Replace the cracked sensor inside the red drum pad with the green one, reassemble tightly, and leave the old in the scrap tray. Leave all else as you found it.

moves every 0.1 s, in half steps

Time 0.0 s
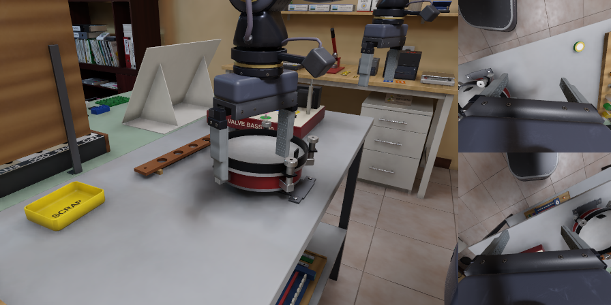C523 R588539444500600500422500437110e665480429 L508551354500600500422500437110e578478321

R503498499 L503498499
R503494499 L502494501
R503482499e500484500 L502482501e500484500
R502468501e500466500 L502466501e500466500
R502454501e500456500 L503452499e500456500
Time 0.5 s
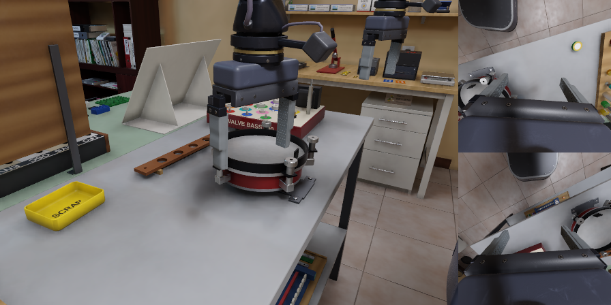C523 R588534444500600500422500437110e665476429 L508546355500600500422500437110e578475321

R504448499e500458500 L504446499e502456501
R504448499e500460500 L504448499e502458501
R502454501e500460500 L503454499e500460500
R502458501e498460499 L503458499e498460499
R503464499e500460500 L502462501e498460499
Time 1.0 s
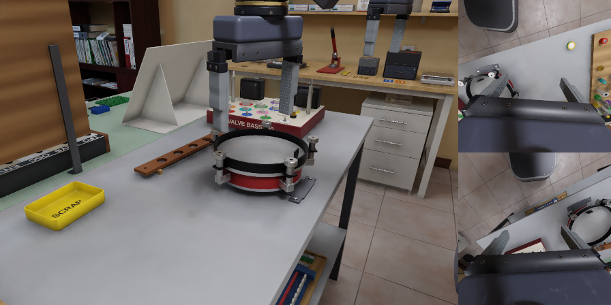C523 R588521444500600500422500437110e665465429 L508533354500600500422500437110e578463321

R503460499e499460502 L502458501e499460502
R504458499e499458502 L503458499e499458502
R504464499e500460500 L504466499e498460499
R502476501e499466502 L503476499e497466501
hold
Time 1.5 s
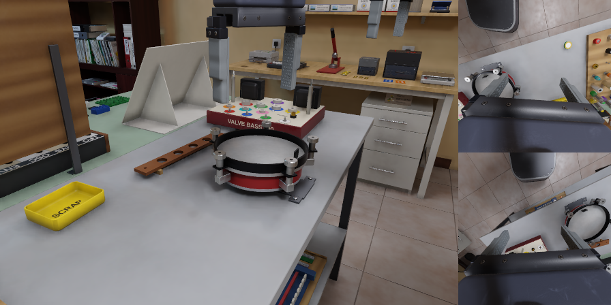C523 R588513444500600500422500437110e665454429 L508525354500600500422500437110e578452321

hold
R504500499
hold
hold
B502501502
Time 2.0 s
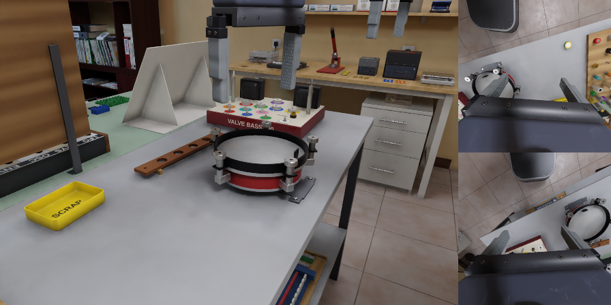C523 R588513444500600500422500437110e665454429 L508525354500600500422500437110e578452321

B510504512
B523509526
B536515541
B545520552
B551524560
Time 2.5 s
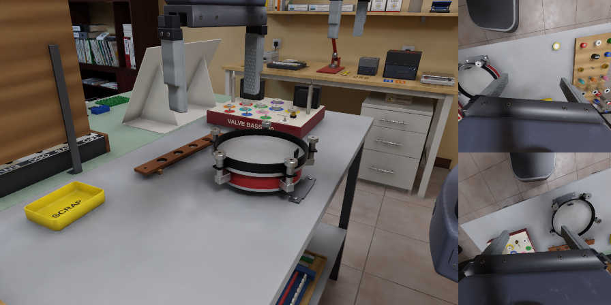C523 R560513442500600500432500427110e643454437 L493525342500600500432500427110e568452320

L501500498 B554525564
B552524560
L507496498 B548522556
B539517546
B528512534
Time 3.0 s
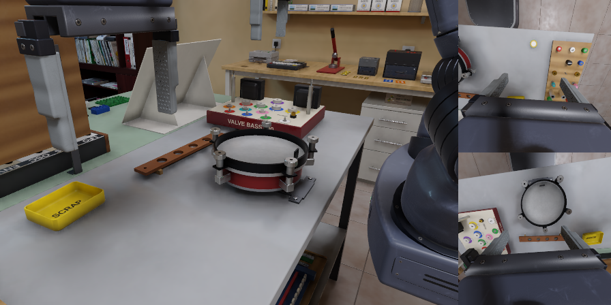C523 R518513431500600500448500414110e599454443 L473525320500600500448500414110e552452313

R508496501 B515507519
hold
hold
hold
hold
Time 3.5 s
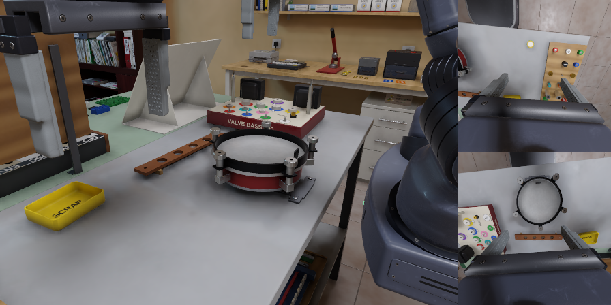C523 R515513430500600500450500413110e593454443 L473525318500600500450500413110e550452312

hold
hold
hold
R506508508500516500460 L516500516500522500460
R509518518500534500460 L530504536500546500460
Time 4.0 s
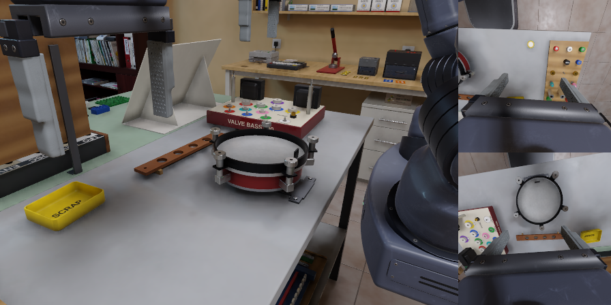C523 R515514431500600500443500418108e592454443 L474526320500600500440500420110e550452312

R514528526500552500460 L544508557500570500460
R517534531499566502460 L556510570500590500500
R518540534500574500460 L564512579500602500460
R517540536500574500469 L563512581500604500460
R516540533500576500500 L563514581500606500460
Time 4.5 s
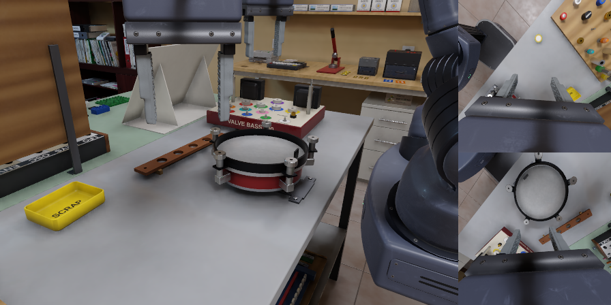C523 R519524439500600500405500468053e596453444 L489529340500600499400500494070e558451310

R514544532500578500500 L565514583500610500500
R515546530502578501500 L567512584501610498500
R514546528502576501500 L565512581503606499500
R513546523499574502500 L563514581503606499500
R511548523499574502500 L564514579500606500500
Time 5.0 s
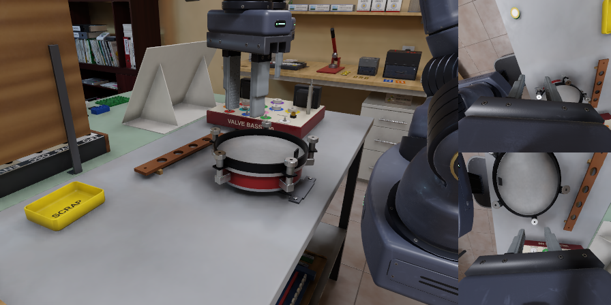C523 R522538447500600500408500539040e596452443 L506533363500600500444500583040e559451309

R511550523500576500500 L565514581500608500500
R509550516500576500500 L563514581501606498500
R508552513502576501500 L562518578503606499500
R507552511502574501500 L561528576502604501500
R506552508500574500500 L558544572500606500500
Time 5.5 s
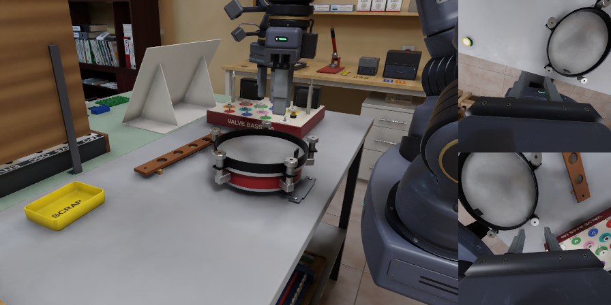C523 R524552451500600500457500590040e591453441 L523540384499600500541501591040e550451315

R504550506500570500500 L548560563501606498500
R503540503500558500500 L535576546501604498500
R503530499500542500500 L526582530503600499500
R501518498500528500500e483504482 L514570513503578499500
R503512499502518501500e488502479 L506548502502552501500
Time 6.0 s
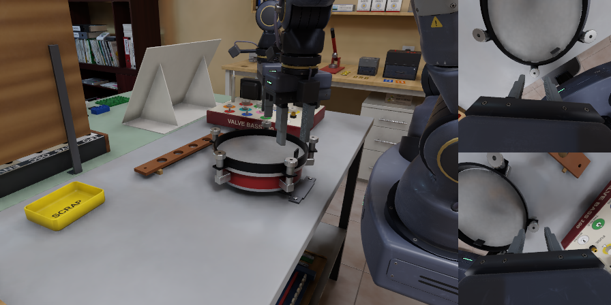C523 R524561452500600500498500600040e585455436 L530559393500600500596500528040e535454329

R503508499502512501500e491502482 L503528499502532501500
R503504499499508502500e492502487 L502514501500518500500
Re494502487 L500508500500508500500
R503500499500502500500 L500504500500504500500
hold
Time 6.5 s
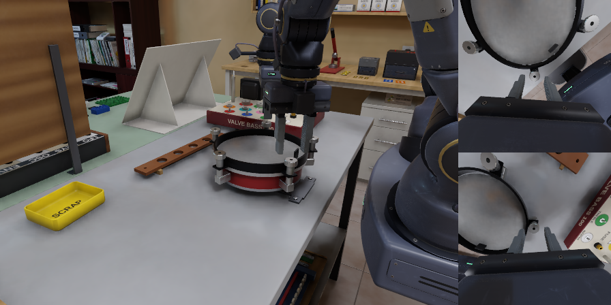C523 R524563452500600500504500600040e583456432 L530562394500600500599500515040e531456332

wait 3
L503498499
R503498499
hold
L503498499
hold
hold
R503516499e483506488 L503516499
R501532498e471512480 L503534499
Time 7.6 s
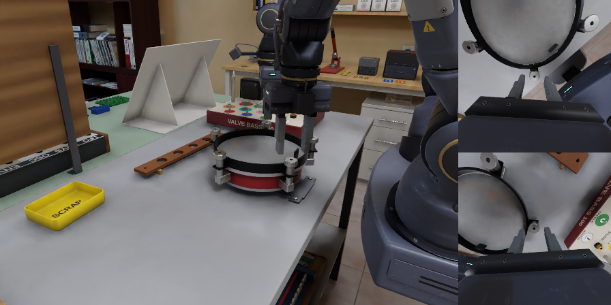C523 R524564452500600500504500600040e582456431 L530563393500600500599500515040e531456332

R501534498e470514481 L501534496
R501522498500500500474e481512487 L501522498502500501475
R503510499 L503512499
hold
hold
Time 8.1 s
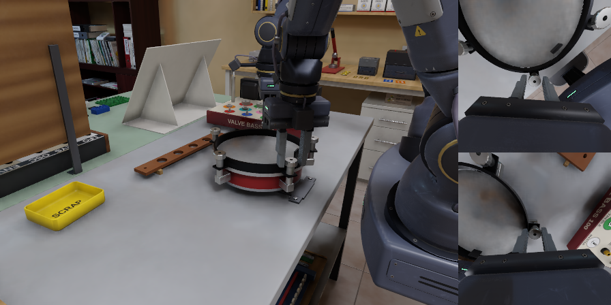C523 R524569451500600500504500600025e578458428 L530569393500600501599500515026e528458335

L502498501
hold
R503500499500492500500 L502498501500492500500
R503500499500452500500 L502498501500450500500
R503500499500406500500 L502498501500404500500
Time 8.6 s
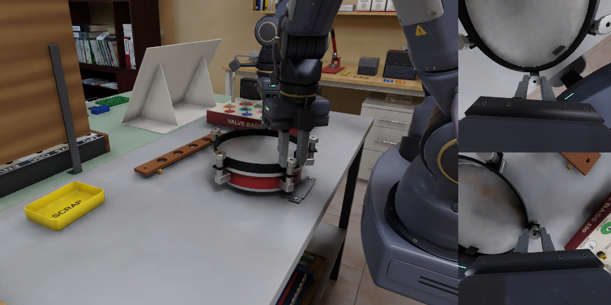C523 R524569451500600500489500599024e579458430 L530569393500600501595500531025e529457336

R503500499500388500500 L502498501498386499500
R503500499498384499500 L502498501498382499500
R503500499498384499500 L502498501499382502500
R503500499498384499500 L500498500499380502500
R503500499498384499500 L501498498500382500500
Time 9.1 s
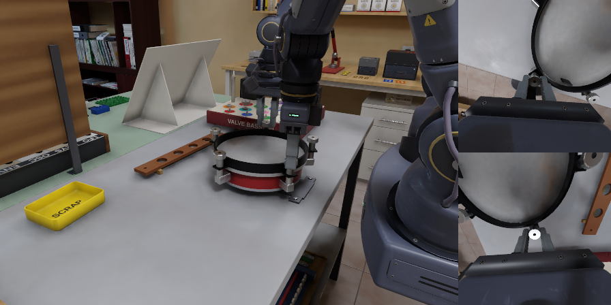C523 R524569451500600500407500538023e582458441 L530569393500600500516500599025e535454339

R503500499498382499500 L501498498500380500500
R503500499500386500500 L501498498500382500500
R503500499500384500500 L501498498499380502500
R503500499500384500500 L501498498498382499500
R503500499500384500500 L501498498498382499500
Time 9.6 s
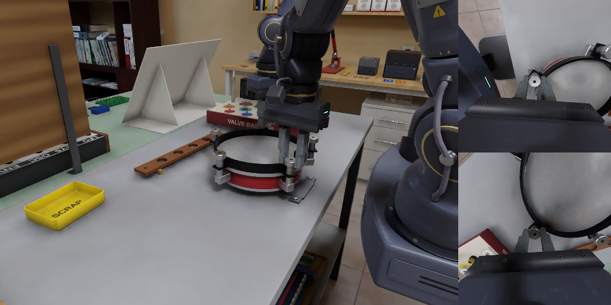C523 R524569451500600500426500433023e585460451 L530569393500600500417500556025e540452342

R503500499500386500500 L501498496500382500500
R503500499501382498500 L501498496500380500500
R503500499501382498500 L503498497498380499500
R503500499500384500500 L503498497498382499500e530492523
R503500499500384500500 L503498497498380499500
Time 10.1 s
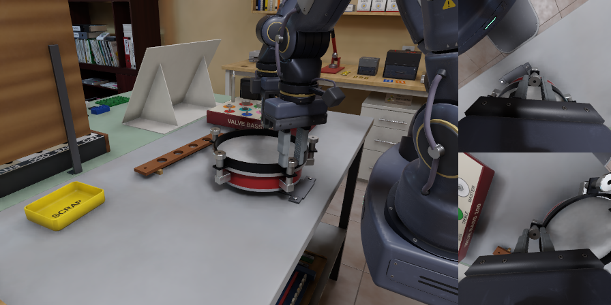C523 R524569451500600500525500403023e587463460 L530569393500600500413500451025e547450346

R503500499500384500500 L503498497498380499500
R503500499500384500500 L503498497500382500500
R501500498500382500500 L503498497500380500500
R501500498500384500500e503524535 L503498497500382500500
R503500499500384500500 L504498499500382500500
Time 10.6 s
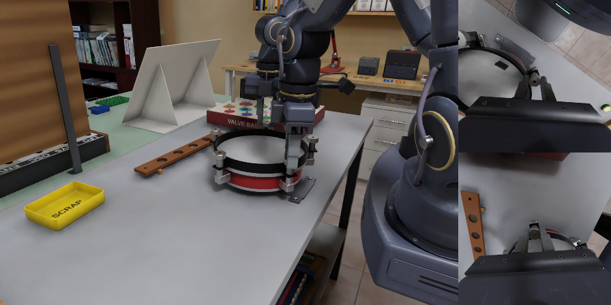C523 R524569451500600500598500478023e588468468 L530569393500600500507500400025e555449352

R503500499500382500500 L504498499500380500500
R503500499500384500500 L504498499500380500500
R501500498500384500500 L504498499500382500500
R501500498500382500500 L504498499500380500500
R503500499500384500500 L503498499500382500500
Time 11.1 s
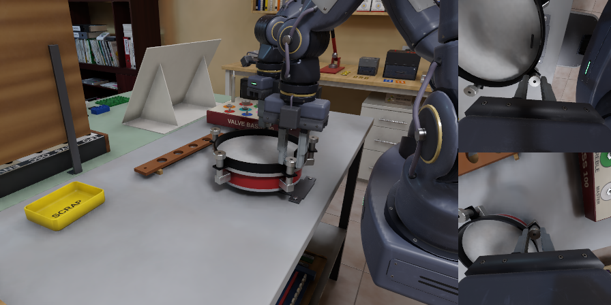C523 R524569451500600500564500577023e589473475 L530569393500600500593500463025e566449359

R503500499500382500500 L503498499500380500500
R503500499500384500500 L502498501500382500500
R503500499500390500500 L502498501500390500500
R503500499500430500500 L502498501500430500500
hold
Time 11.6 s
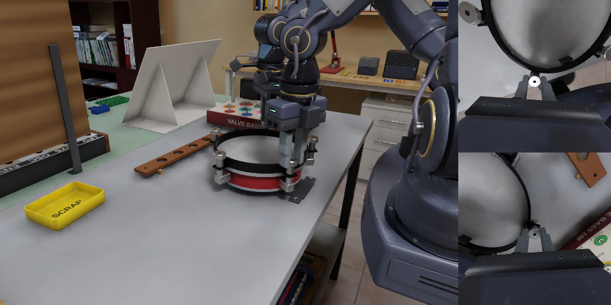C523 R524569451500600500475500597023e590479481 L530569393500600500583500556025e578453369

hold
R503500499500500500500
hold
R503500499500500500511 L502498501500502500510
hold
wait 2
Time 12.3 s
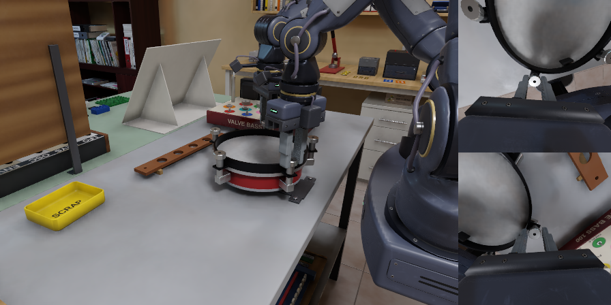C523 R524569451500600500473500596034e590479481 L530569393500600500582500557025e578453369

hold
hold
R499498497500508500500 L501498496500508500500
R501498498500550500500e496494494 L501498496500550500500
R501498498502594501500 L501500498500594500500
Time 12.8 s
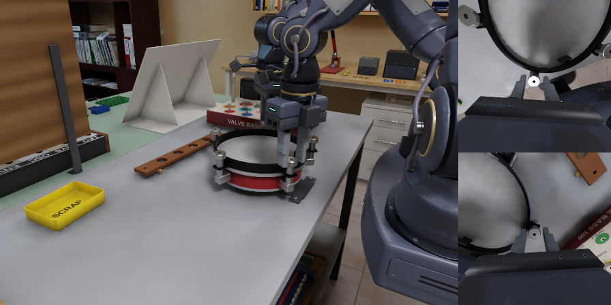C523 R524569451500600499489501599034e590478481 L530569393500600500590500543035e576452367

R501498498502614501500 L501500498500614500500
R501498498500622500500 L501500498500622500500
R501498498500618500500 L501498498500618500500
R501498498500620500500 L501498498500620500500
R501498498500620500500 L501498498500618500500
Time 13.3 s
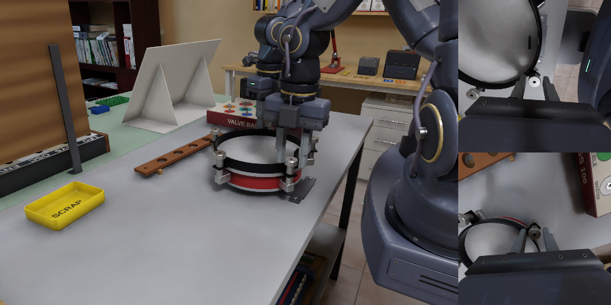C523 R524569451500600500583500555034e589471473 L530569393500600500579500439035e563449357

R503498499500620500500 L501500498500618500500
R502498501500620500500 L501500498501620498500
R500498500500618500500 L503498499501618498500
R501498498501618498500e493488477 L503498499500618500500
R501498498500620500500 L501500498500618500500
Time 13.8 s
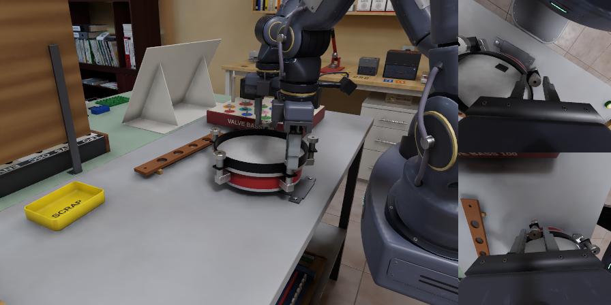C523 R524569451500600500586500448034e587466466 L530569393500600500479500402035e553449350

R503498499502618501500 L501500498500616500500
R503498499500620500500 L503498499500620500500
R501500498500620500500 L503498499500620500500
R501500498500618500500 L501500498500618500500
R501498498500620500500 L501500498500618500500
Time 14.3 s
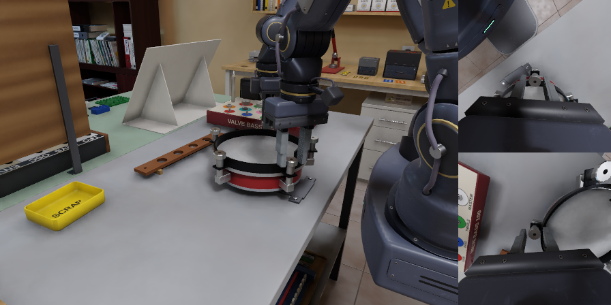C523 R524569451500600500491500400034e586462457 L530569393500600500403500476035e545450345

R503498499500620500500 L503498499500618500500e480506489
R502498501500620500500 L503498499500620500500
R503498499500618500500 L503500499500618500500
R501498498500620500500 L501500498500622500500
R501500498500616500500 L501500498500618500500
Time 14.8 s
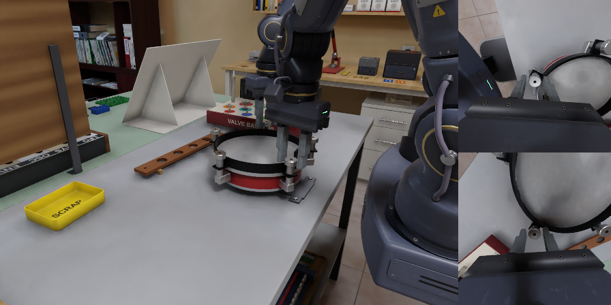C523 R524569451500600500406500465034e584459448 L530569393500600500437500577035e539452341

R502500501500618500500 L502498501500618500500
R503498499500618500500 L502498501500618500500
R503498499500620500500 L501500498500620500500
R503498499500620500500e489498465 L501500498500620500500
R502500501500620500500 L503498499500620500500
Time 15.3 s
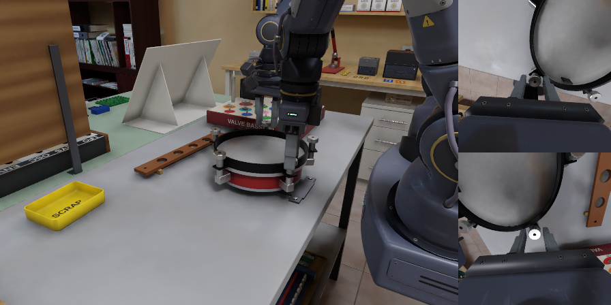C523 R524569451500600500428500569034e581458438 L530569393500600500542500591035e532455338

R500500500500610500480 L502498501500610500480
R501498498502570501500 L502500501500570500500
R503498499502526501500 L503500499500526500500
R503498499500504500500
R502498501 L503498499500500500500
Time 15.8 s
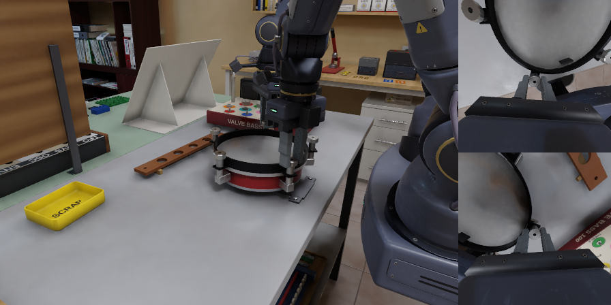C523 R524569451500600500474500596024e579458432 L530569393500600500582500557025e529457336

hold
R503498499500490500500 L503498499500492500500
R503498499500450500500 L503498499500450500500e515492507
R503498499500406500500 L503498499500406500500
R503498499500386500500 L503498499500386500500
